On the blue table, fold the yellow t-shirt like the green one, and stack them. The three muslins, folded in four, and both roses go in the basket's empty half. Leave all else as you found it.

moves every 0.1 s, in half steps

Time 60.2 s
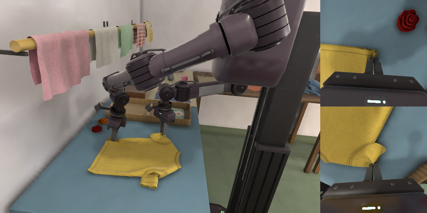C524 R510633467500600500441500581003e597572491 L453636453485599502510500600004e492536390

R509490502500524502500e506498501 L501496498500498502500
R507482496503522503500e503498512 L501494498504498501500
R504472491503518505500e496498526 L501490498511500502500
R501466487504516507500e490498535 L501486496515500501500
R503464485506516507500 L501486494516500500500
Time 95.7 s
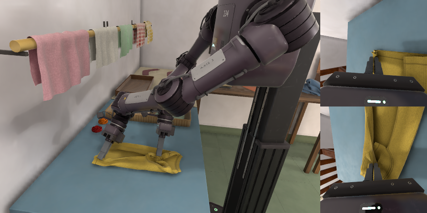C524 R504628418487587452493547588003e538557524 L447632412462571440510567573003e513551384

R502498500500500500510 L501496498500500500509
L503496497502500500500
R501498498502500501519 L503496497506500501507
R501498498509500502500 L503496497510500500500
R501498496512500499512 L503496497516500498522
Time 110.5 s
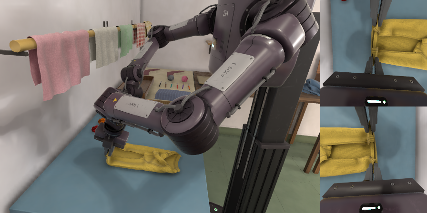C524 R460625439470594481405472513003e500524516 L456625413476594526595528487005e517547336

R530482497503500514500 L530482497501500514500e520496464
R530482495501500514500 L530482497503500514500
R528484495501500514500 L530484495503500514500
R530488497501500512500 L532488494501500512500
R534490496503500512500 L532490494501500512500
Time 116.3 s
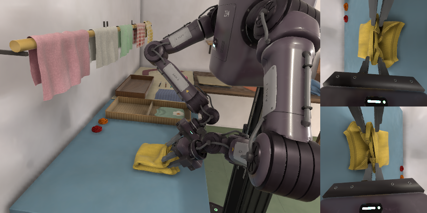C524 R515627431426567488432427509008e498539483 L511627406432566532567573491026e551551315

R515496501498500490500 L515496501498500490500
R522496499497500488513 L524494498497500488500
R528496497499500486500 L528494497499500486500
R531496499498500484500 L530496497498500484504
R524490498496500484500 L524490498498500484500
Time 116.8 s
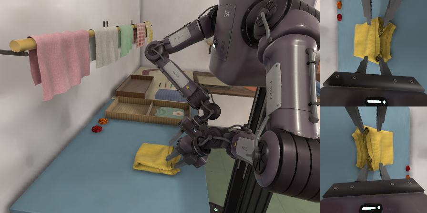C524 R521626431435575487424436511031e498539489 L517626405441575531576564490034e552548312

R518486500496500483505 L518486500498500482503
R511484502497500478500 L511484502497500478500
R507482502497500478503 L506482501496500476500
R507482502497500480500 L506480501497500480500
R507484502498498484500 L506482499498500484503e490474486
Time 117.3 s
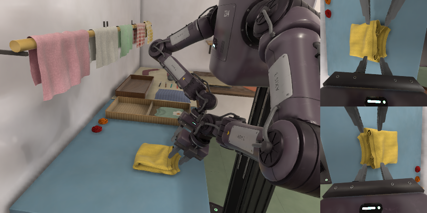C524 R523622431450585485413452512039e503540506 L520622404456585529587548488037e551541307

R505488503497498488500 L506488499497500488500
R502490501498500492500 L504492499498500492500
hold
L502498500500500498500
hold
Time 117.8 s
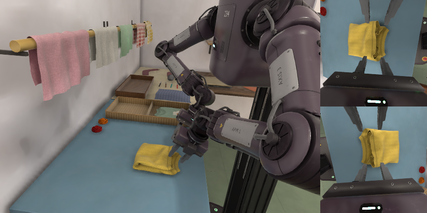C524 R524620431456588484410458512039e509541515 L520620404462588528590542488040e550539305

hold
R492498500499500496500 L493498506501502496500
R482498500498500492500 L482498509500502492500
R470498505497500488500e564520552 L469498509497500488500
R461496507497500486500e578532549 L463496509497500486500
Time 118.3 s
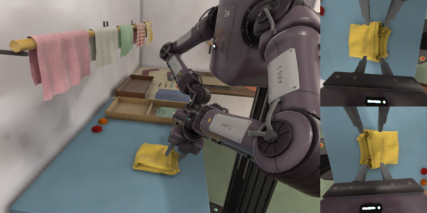C524 R520619431461590482408463513039e518545522 L516619405467590528592537487040e547539307

R457496510496500484500e581538530 L457496508498500484500
R453496509498500484500e559538506 L456498506498500482500
R451496510498500484500 L456498506495500481500
R452498507498500482500 L454498507495500481500
R454502507498500482500 L454502507496500483500
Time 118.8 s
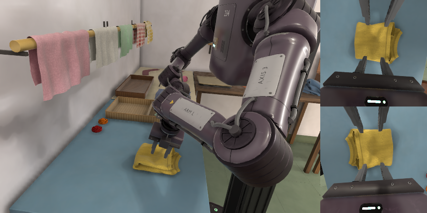C524 R507619433477595480403479513039e530552525 L503619407482595525597522487040e536545317

R454506507498502484500 L457506508498500484500
R454508507499502486500 L459508508498500484500
R456508506498500484500 L456508506496500484500
R454508507498500484500 L456510506496500484500
R456510506499500486500 L456510506498500484500e454492540
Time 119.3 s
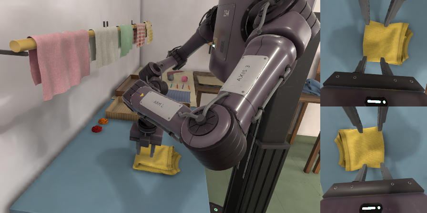C524 R494621435492597478401495514039e524551521 L490621409497597523599506487040e524547327

R466520504498500490500 L464520505499500488500e458484529
R476532504499500494500 L478534503e474492521
R490538502 L490538502e492506516
R496536501 L496534499500500500500
R500528500 L500528498
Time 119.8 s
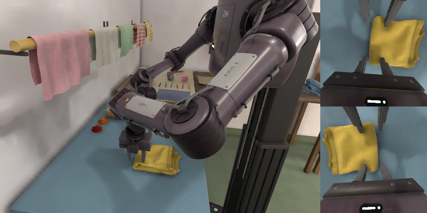C524 R488630436497597478401500514039e522552518 L484630410503597522599500486040e519546332

R500518500 L500520500
R502510500
L502502500
hold
hold
hold
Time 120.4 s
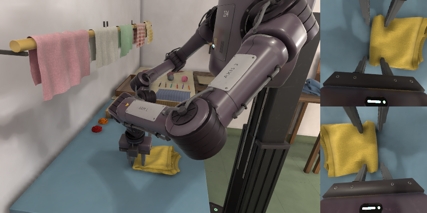C524 R488633436497597478401500514039e523553518 L484633410503597522599500486040e519547333

hold
hold
R502498500
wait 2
R501500498 L502500500
R502504500 L502504500
R500506500 L502506500
R502508500 L502508501
R502508500 L502508500
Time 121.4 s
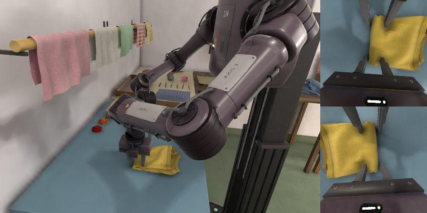C524 R487634436497597478401500514039e523553517 L484634410503597523599500486040e519547333

R502506500 L502508500
R502506500
L502504500
hold
L502504500
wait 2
R502504501500500500494 L504504499500500500494
hold
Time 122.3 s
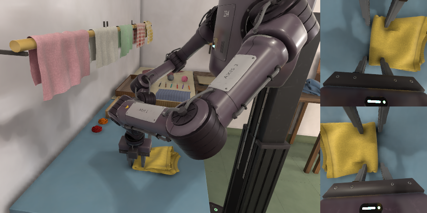C524 R487635436497597478401501514039e523554517 L484635410504597523599499487040e519548334

hold
hold
R500504500500500502500 L500504500499500502500
hold
R502504501500500502495 L502504500500500502494
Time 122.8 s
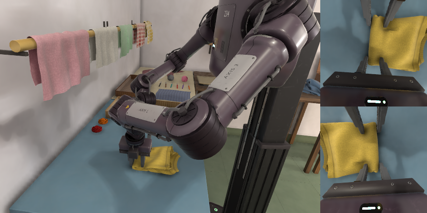C524 R488635436497597477401500513033e523554517 L484635410503597522599500487034e519548334

hold
R502504501500500500495 L504504499500500500496
R504504501 L506504499
R504504501500500502496 L506504499500500502495
R506504501
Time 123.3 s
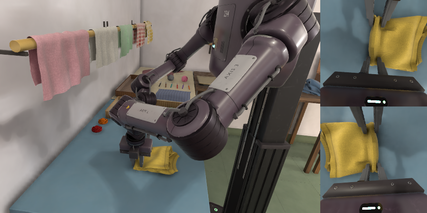C524 R488635436497597477401500513021e523554517 L485635410503597523599500487020e520548333

R506504501500500500494 L505504497498500500495
L506504499
R504504501502502500496 L506504499500500500495
R506504501
R506506501500500502495 L505504497500500500494
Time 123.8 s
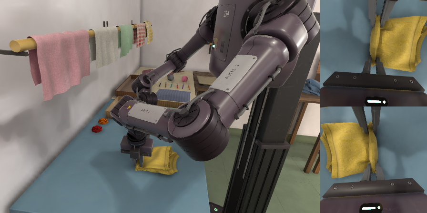C524 R489635435497597477401500514012e524554517 L485635410503597522599500486013e520548333

L507504496
R505504503 L508506498
R507506502 L508506498
R508506500 L510506498
hold
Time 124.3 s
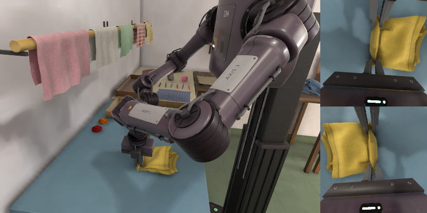C524 R490635435496597477401499514008e524554518 L486635410503597523599500487008e521548332

hold
R507506502 L507506496
hold
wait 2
R507496502 L505496497
R509486502 L507486496
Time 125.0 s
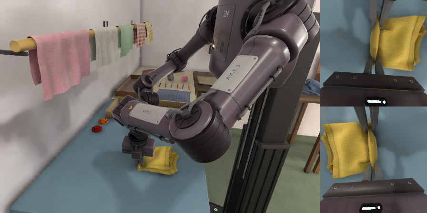C524 R490634435496597477401499514008e524554518 L487634410503597523599500487008e521548332

R506474501 L508474498
R508462500 L508462498
R510458500 L510456498
R512458499 L512458499
R512458499 L514460499
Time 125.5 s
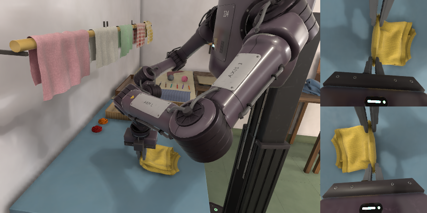C524 R492625435496597477401500514008e523552520 L489625409503597522599500486008e521545329

R514458499e482482502 L514460497e489478490
R514460499e472472505 L512458497e481466488
R514460499e470468505 L514460499e479464489
R516462498e472470503 L516460498e483464490
R518460498e472468503 L518460498e483464490
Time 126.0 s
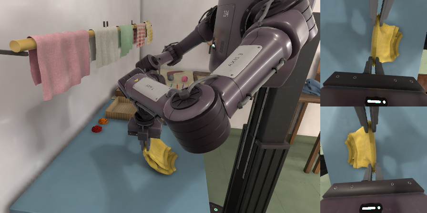C524 R496614435496597477401499514008e517545521 L492614409503597522599500487008e517537326

R518460498e472468503 L518460498e483462490
R518462498e473468500 L518462498e484462492
R518462498e473466500 L518462498e486462493
R518462500e473464500 L518460498e488460495
R518460500e475462500 L518460498e486460493
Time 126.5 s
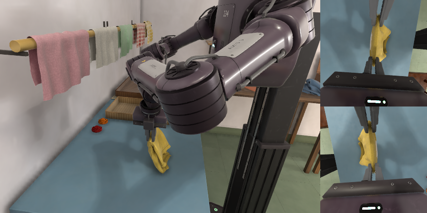C524 R500603434496597477401499514008e510536522 L497603408503597522599500487008e513527323

R518460498e475462498 L520462497e488458495
R514460499e474460496 L516460498e489456497
R512460497e476458495 L510458500e487456497
R510458498e477456497 L508458500e487454499
R508458500e479452497 L508458500e489452498
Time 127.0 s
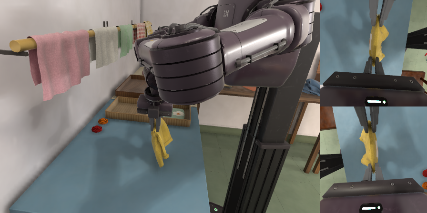C524 R504592433496597477401499514008e504524522 L500592408503597522599500487008e510514321

R508458500e481450496 L508458500e492452500
R508458500e485450497 L510458500e494452499
R508462500e487452497 L508462498e500456500
R508470500e489454498 L506470499e502470500
R506478499e493466498 L506478501
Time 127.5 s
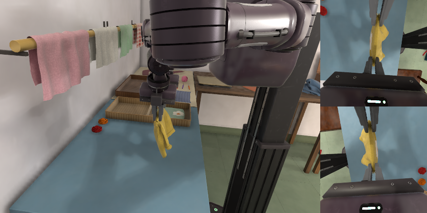C524 R505582434496597477401499514008e500511521 L502582408503597522599500486008e509503321

R502484500e497478497 L504484499
R502492500e498486500 L502492500
Re500498498
hold
hold
